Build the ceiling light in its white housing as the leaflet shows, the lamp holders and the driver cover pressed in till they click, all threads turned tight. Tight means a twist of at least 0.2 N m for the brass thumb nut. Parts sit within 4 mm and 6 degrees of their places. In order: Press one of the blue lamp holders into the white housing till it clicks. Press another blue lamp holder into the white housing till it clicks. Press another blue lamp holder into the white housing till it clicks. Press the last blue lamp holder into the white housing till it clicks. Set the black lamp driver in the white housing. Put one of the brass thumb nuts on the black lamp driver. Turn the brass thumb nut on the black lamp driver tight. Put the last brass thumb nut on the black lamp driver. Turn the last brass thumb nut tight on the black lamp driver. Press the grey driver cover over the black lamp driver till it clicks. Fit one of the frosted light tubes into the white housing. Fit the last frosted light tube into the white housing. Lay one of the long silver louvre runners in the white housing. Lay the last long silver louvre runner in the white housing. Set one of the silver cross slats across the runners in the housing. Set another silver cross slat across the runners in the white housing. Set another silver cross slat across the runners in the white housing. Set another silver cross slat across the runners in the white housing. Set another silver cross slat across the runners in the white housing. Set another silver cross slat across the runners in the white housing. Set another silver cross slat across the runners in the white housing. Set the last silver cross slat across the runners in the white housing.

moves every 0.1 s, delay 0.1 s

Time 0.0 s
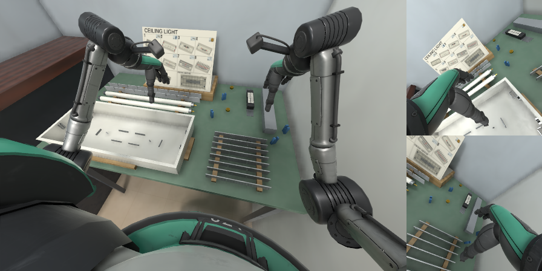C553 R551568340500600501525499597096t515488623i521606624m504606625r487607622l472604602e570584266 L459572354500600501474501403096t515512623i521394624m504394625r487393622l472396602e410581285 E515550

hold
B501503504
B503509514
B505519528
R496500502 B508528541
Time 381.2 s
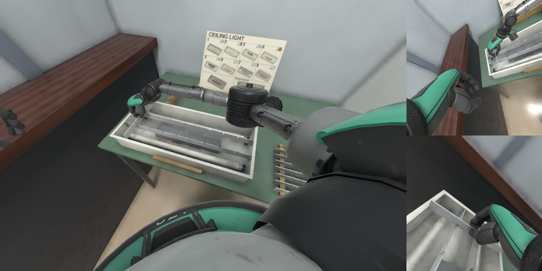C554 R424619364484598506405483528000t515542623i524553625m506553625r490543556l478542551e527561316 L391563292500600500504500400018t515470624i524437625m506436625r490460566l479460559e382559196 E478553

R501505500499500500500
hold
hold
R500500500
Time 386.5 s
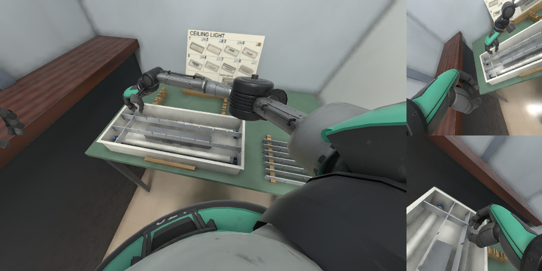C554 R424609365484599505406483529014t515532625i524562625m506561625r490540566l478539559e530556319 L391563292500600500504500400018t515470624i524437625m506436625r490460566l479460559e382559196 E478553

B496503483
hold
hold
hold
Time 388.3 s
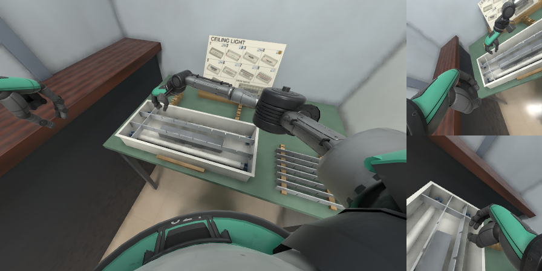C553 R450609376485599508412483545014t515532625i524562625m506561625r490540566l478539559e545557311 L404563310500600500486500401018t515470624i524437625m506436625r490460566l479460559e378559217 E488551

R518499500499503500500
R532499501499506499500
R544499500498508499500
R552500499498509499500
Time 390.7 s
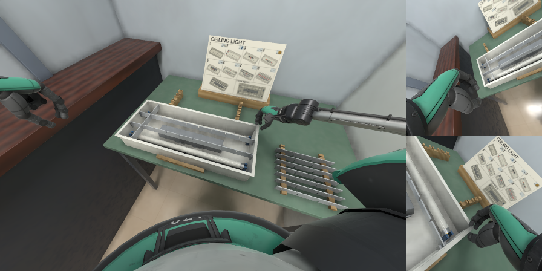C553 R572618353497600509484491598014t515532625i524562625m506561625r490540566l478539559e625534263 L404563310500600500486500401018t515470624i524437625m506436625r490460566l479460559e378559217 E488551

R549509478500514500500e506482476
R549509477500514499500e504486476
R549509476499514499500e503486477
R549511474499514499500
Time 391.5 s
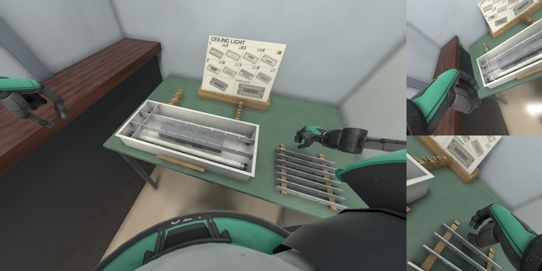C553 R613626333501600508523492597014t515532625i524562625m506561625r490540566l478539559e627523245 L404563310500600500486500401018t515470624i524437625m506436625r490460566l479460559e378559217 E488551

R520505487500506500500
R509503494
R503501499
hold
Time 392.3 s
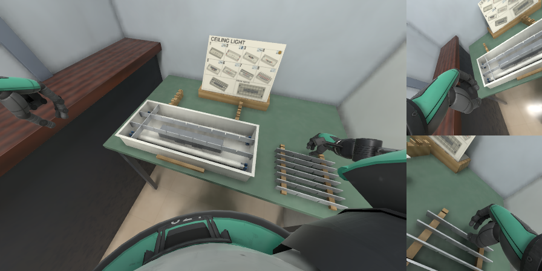C553 R620629329502600508530492595014t515532625i524562625m506561625r490540566l478539559e627523244 L404563310500600500486500401018t515470624i524437625m506436625r490460566l479460559e378559217 E488551

R500512502500501499500
R500516502
R501518502
R501518502499500500500
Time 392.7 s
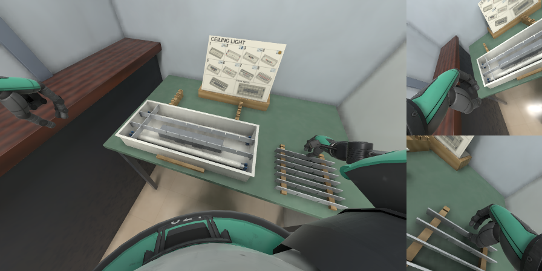C553 R621635330503600508531492595014t515532625i524562625m506561625r490540566l478539559e627527247 L404563310500600500486500401018t515470624i524437625m506436625r490460566l479460559e378559217 E488551

R500516501
R500512500
R501507501
R500505500
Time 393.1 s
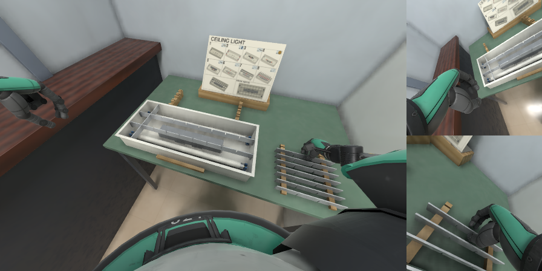C553 R621640330503600507531493595014t515532625i524562625m506561625r490540566l478539559e627530251 L404563310500600500486500401018t515470624i524437625m506436625r490460566l479460559e378559217 E488551

R500502500
hold
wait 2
Rt500506500i500496501m500495500
hold
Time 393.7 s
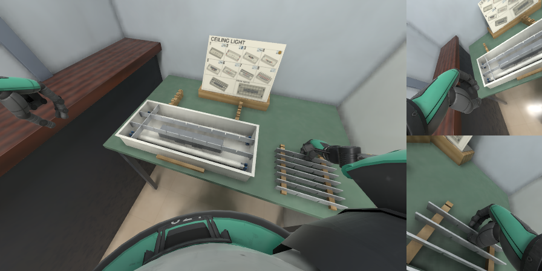C553 R621641330503600507531493595013t515533625i524561625m506560626r490540566l478539559e627530251 L404563310500600500486500401018t515470624i524437625m506436625r490460566l479460559e378559217 E488551

Rt500506500i500495500m500494500
Rt500506500i500493500m500494500
Rt500506500i500494500m500495500
Rt500503499i500496499m500499499
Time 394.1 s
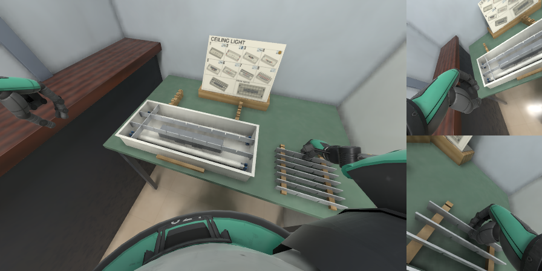C553 R621641330503600507531493595000t515539626i524554626m506554626r490540566l478539559e627530251 L404563310500600500486500401018t515470624i524437625m506436625r490460566l479460559e378559217 E488551

Rt502519492i498493496m500492495r500501498l500500499
Rt504534482i496486492m499485490r500500497l500500497
Rt507543473i495480489m498480487l501500497
Rt507541474r500500497
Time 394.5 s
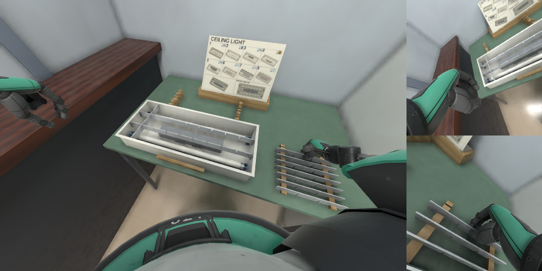C553 R621641330503600507531493595000t514542624i522554625m505554625r491540564l479539557e627530251 L404563310500600500486500401018t515470624i524437625m506436625r490460566l479460559e378559217 E488551

R500497501t507540475r500500497l501501498
R500492501l500501498
R497484502500499500500m498480487r500500497l500500498
R492474504501498500500l500500498
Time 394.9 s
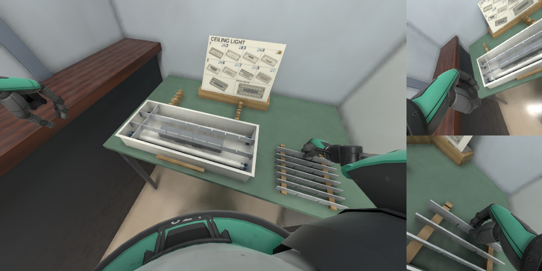C553 R620638330503600507530493595000t515542624i523554625m506554625r491540561l479540554e627528249 L404563310500600500486500401018t515470624i524437625m506436625r490460566l479460559e378559217 E488551

R484466507501496500500r500500497l500501498
R476461510500495500500
R471458512500494500500
R468458514500493500500m498479487r499501499l500501498
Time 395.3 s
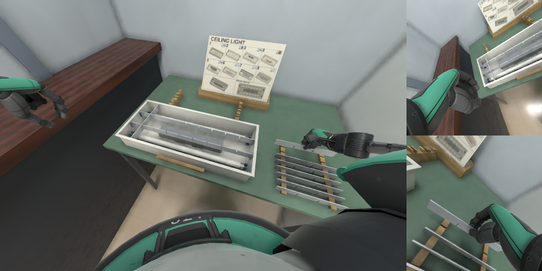C553 R611622334503600508524492597000t515542624i523554625m506554625r491540558l479541552e627522245 L404563310500600500486500401018t515470624i524437625m506436625r490460566l479460559e378559217 E488551

R466464515500492500500
R461473516500490500500
R456482518500488501500r500501499
R452489520500487501500
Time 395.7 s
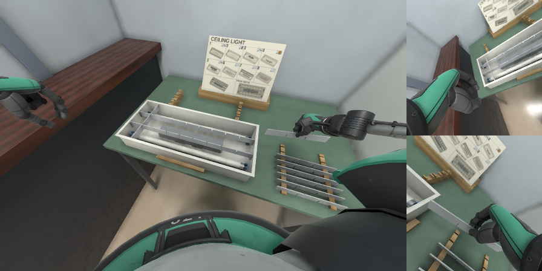C553 R595610341502600508510492599000t515542624i523554625m506554625r490541557l478542551e626520248 L404563310500600500486500401018t515470624i524437625m506436625r490460566l479460559e378559218 E488551

R451494521500486501500
R450495521500486500500r500502499
R449496521500485500500
R448496519500485501500
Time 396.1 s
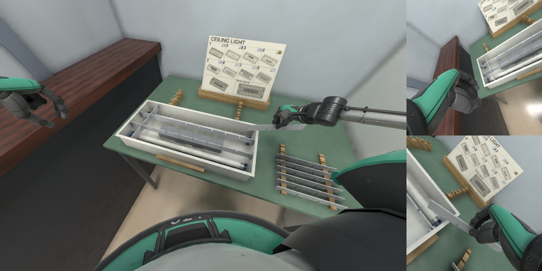C553 R574608349500600508490492599000t515542624i523554625m506554625r490543556l478542551e626529259 L404563310500600500486500401018t515470624i524437625m506436625r490460566l479460559e378559217 E488551

R448496518500485501500
R449496518500485500500
R448497517500485500500
R448498516500485501500e482525533
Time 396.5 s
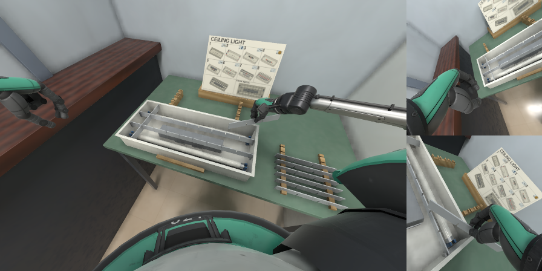C553 R552607356498600507468493595000t515542624i523554625m506554625r490543556l478542550e621541272 L404563310500600500486500401018t515470624i524437625m506436625r490460566l479460559e378559217 E488551

R447498515501485501500e479521534
R447498514501485500500
R447499513500485500500
R447499512500485501500
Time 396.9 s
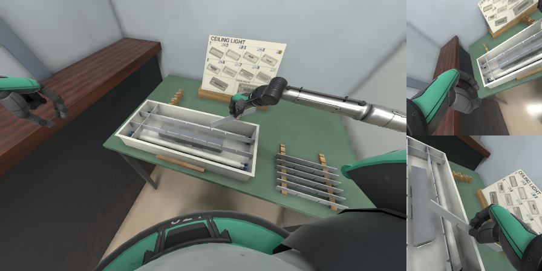C553 R530606362497600506448493585000t515542624i523554625m506554625r490543556l478542550e611550286 L404563310500600500486500401018t515470624i524437625m506436625r490460566l479460559e378559217 E488551

R447499511501486501500
R447500510501486500500
R446500509501486500500
R446501508500486501500
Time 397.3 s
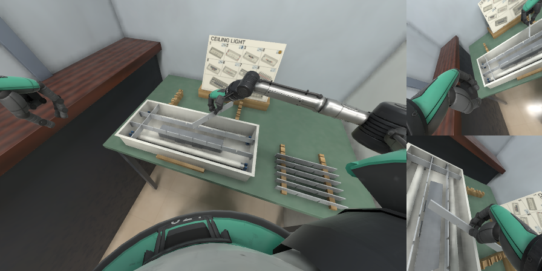C553 R507606366495600505432493573000t515542624i523554625m506554625r490543556l478542550e596556298 L404563310500600500486500401018t515470624i524437625m506436625r490460566l479460559e378559217 E488551

R446502507500487501500e459505524
R446503506500487500500
R446502505501487500500
R446503503501487501500
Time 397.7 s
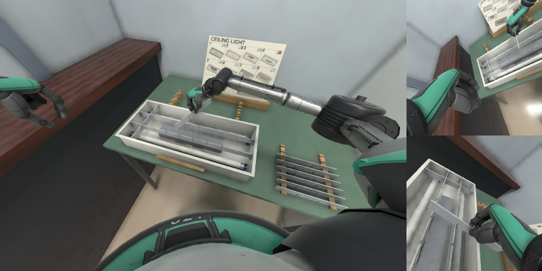C553 R485607369494600504419493558000t515542624i523554625m506554625r490543556l478542550e578558307 L404563310500600500486500401018t515470624i524437625m506436625r490460566l479460559e378559217 E488551

R446504501501488501500
R446504500501488501500
R446505498501488501500i496481490m498479486
R446505497500489501500
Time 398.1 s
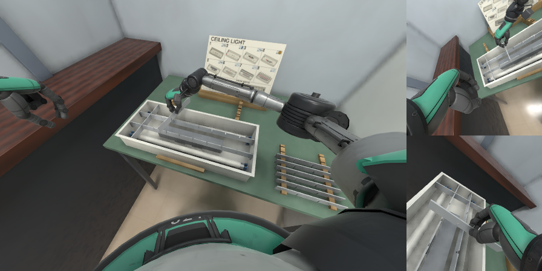C553 R462609369493600503410492542000t515542624i523554625m506554625r490543556l478542550e557560311 L404563310500600500486500401018t515470624i524437625m506436625r490460566l479460559e378559217 E488551

R451507495500490500500
R459510495501492500500
R471511496501495501500
R484510498501497501500
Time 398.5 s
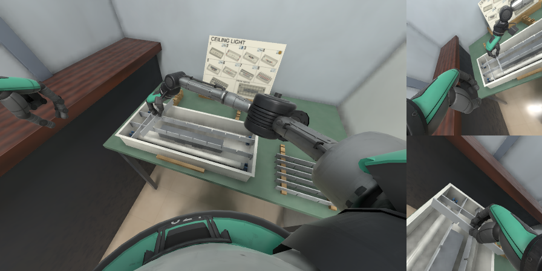C553 R444613366493600502405493531000t515543624i522555625m506553625r490543556l478542550e537560309 L404564310500600500486500401018t515470624i524437625m506436625r490460566l479460559e378559217 E488551

R495507500
hold
hold
hold
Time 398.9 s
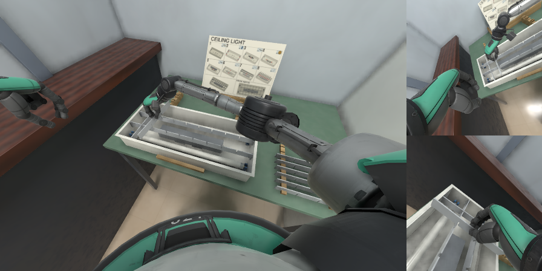C553 R442615366492600502405492530000t515543624i522555625m506553625r490543556l478542550e535560308 L404563310500600500486500401018t515470624i524437625m506436625r490460566l479460559e378559217 E488551

R500500500
Rt505539476
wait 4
R501499501
hold
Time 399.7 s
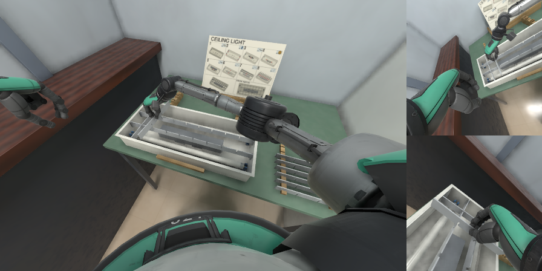C553 R443615366492600502405492530000t515543624i522555625m506553625r490543556l478542550e535560308 L404563310500600500486500401018t515470624i524437625m506436625r490460566l479460559e378559217 E488551

hold
hold
R501500500501498501500
R502501500503496502500
R503501500504494502500
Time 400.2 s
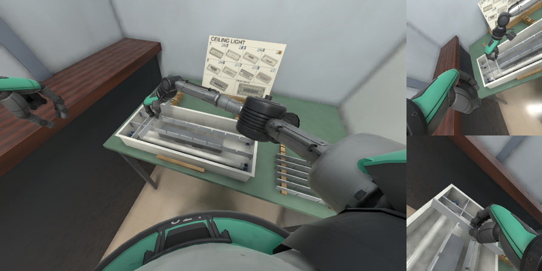C553 R443615367491600503404491528000t515543624i522555625m506553625r490543556l478542550e536561308 L404563310500600500486500401018t515470624i524437625m506436625r490460566l479460559e378559217 E488551

R503501500503494502500
R502503500502496501500
R501504500e501499501
R500504499
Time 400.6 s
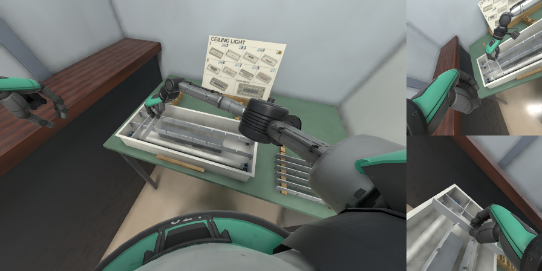C553 R444617367489599507403488521000t515543624i522555625m506553625r490543556l478542550e537562308 L404563310500600500486500401018t515470624i524437625m506436625r490460566l479460559e378559217 E488551

R500503500
R500503498
R499501497
R500502498
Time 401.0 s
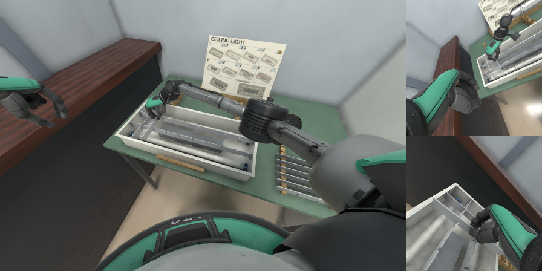C553 R444618366489599507403488521000t515543624i522555625m506553625r490543556l478542550e537562308 L404563310500600500486500401018t515470624i524437625m506436625r490460566l479460559e378559217 E488551

R500503499499500500500t504539476i497480491
R500505500498500501500
R500505501497500501500
R501506501i495483492m498478486
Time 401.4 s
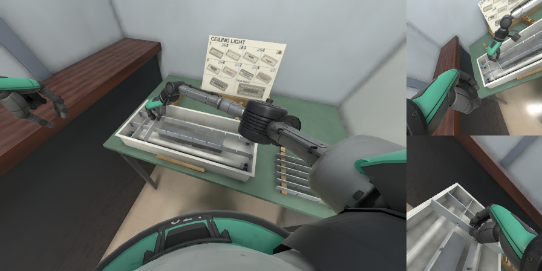C553 R443620366488599505403488521000t515542624i525554625m507553625r490543556l478542550e535562307 L404563310500600500486500401018t515470624i524437625m506436625r490460566l479460559e378559217 E488551

R500505501499500501500
hold
hold
Ri496482491m499479487
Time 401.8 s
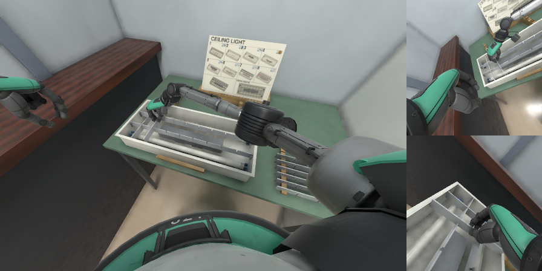C553 R443621367487599503403487521000t515542624i523554625m506553625r490543556l478542550e534563307 L404563310500600500486500401018t515470624i524437625m506436625r490460566l479460559e378559217 E488551

hold
hold
R500500499499502499500i493488494m499478485
R500500499499503499500
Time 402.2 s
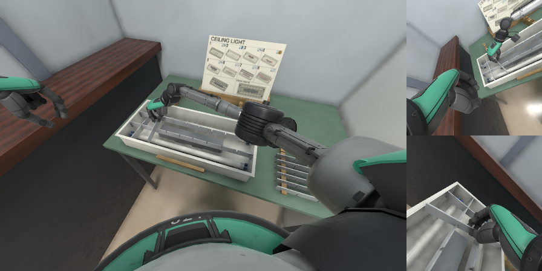C553 R443621367488599503403487522000t514542624i528552625m506554625r490543556l478542550e534563307 L404563310500600500486500401018t515470624i524437625m506436625r490460566l479460559e378559217 E488551

R500502500i494486494
R501504500i496481490m499479486
R501507500
R500507500
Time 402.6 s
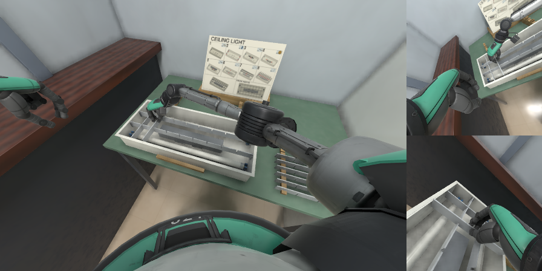C553 R444623366488599503404488524000t514542624i524555625m506553625r490543556l478542550e534563306 L404563310500600500486500401018t515470624i524437625m506436625r490460566l479460559e378559217 E488551

R500507500
R500506500
R500504500
R500502500
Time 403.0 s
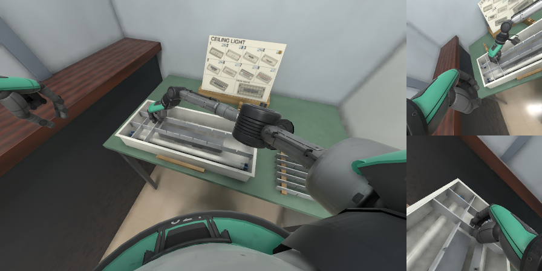C553 R443626366488599503404488524000t514543624i523555625m506553625r490543556l478542550e532564305 L404563310500600500486500401018t515470624i524437625m506436625r490460566l479460559e378559217 E488551

R500501500
hold
hold
Rt504531484i497485494m499484491
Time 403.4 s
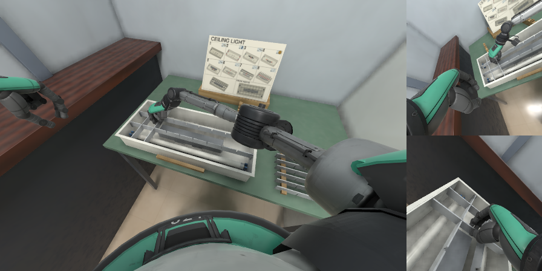C553 R443626366488599503404488524000t514542624i523555625m506553625r490543556l478542550e532564305 L404563310500600500486500401018t515470624i524437625m506436625r490460566l479460559e378559217 E488551

Rt501511496i499495498m500494497
Rt500499500i500501500m500501500
Rt500499500i500501500
Rt500499500i500502500m500501500
Rt500498500i500502500m500502500
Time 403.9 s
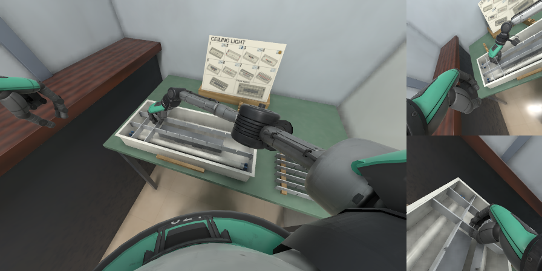C553 R443626366488599503404488524001t514540624i524557625m506555625r490543556l478542550e532564305 L404563310500600500486500401018t515470624i524437625m506436625r490460566l479460559e378559217 E488551

Rt500493500i500505500m500506500r500499501l500499501
Rt500491500i500506500m500507500r500499502l501497503
Rt500494500i500503500m500504500r500498506l500499504
Rr500499504l500499503
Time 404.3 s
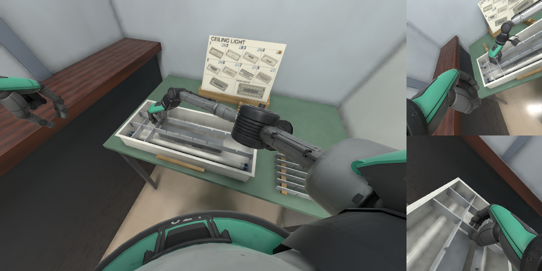C553 R443626366488599503404488524014t514533624i523562625m506562625r490542557l479540552e532564305 L404563310500600500486500401018t515470624i524437625m506436625r490460566l479460559e378559217 E488551

Rl500499505
Rr500498503
Rr500498503l501500504
R500498500r500499503l501500502
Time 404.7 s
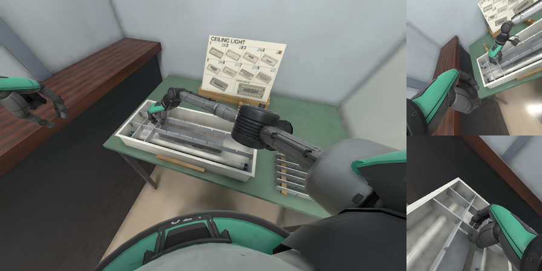C553 R443626366488599503404488524015t514532624i523562625m506562625r490540562l478539558e532564305 L404563310500600500486500401018t515470624i524437625m506436625r490460566l479460559e378559217 E488551

R501495500r500500502
R503489500499501500500
R507483501r500501501
R518479502499503500500r500501501
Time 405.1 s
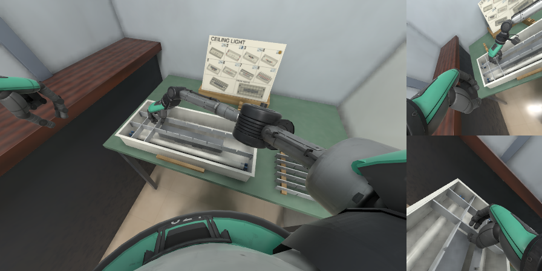C553 R444623366488599502404488525015t514532624i523562625m506562625r490539565l479539559e535564307 L404563310500600500486500401018t515470624i524437625m506436625r490460566l479460559e378559217 E488551

R531480503499506499500
R544485503498509499500e553497508
R552489502498511499500
R556493501498512499500
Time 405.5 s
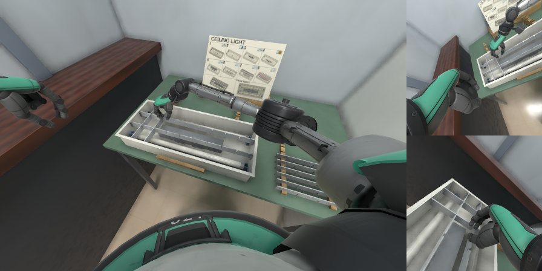C553 R458616368490599502407489534015t514532624i523562625m506562625r490540566l479539559e556562310 L404563310500600500486500401018t515470624i524437625m506436625r490460566l479460559e378559217 E488551

R556494498498512499500
R556495497498512499500
R556495496499512499500
R556497494499512499500
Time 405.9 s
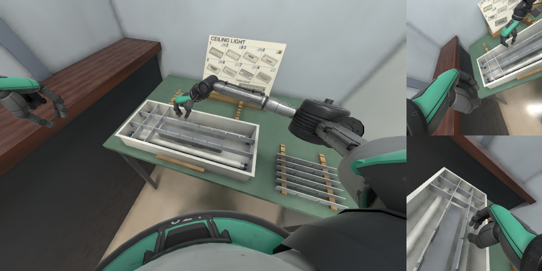C553 R482613367491600502414491551015t514532624i523562625m506562625r490540566l479539559e579562306 L404563310500600500486500401018t515470624i524437625m506436625r490460566l479460559e378559217 E488551

R556497493499513499500e546490481
R556498492499513499500
R556498491499513499500
R555499489499514499500
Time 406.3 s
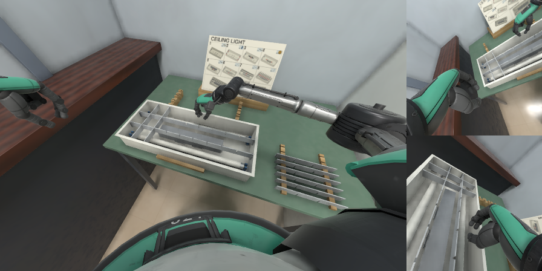C553 R505612364492600504425492566015t514532624i523562625m506562625r490540566l479539559e598558296 L404563310500600500486500401018t515470624i524437625m506436625r490460566l479460559e378559217 E488551

R555498488499514499500
R555499487499514499500
R555500486499514499500
R554501485499514499500
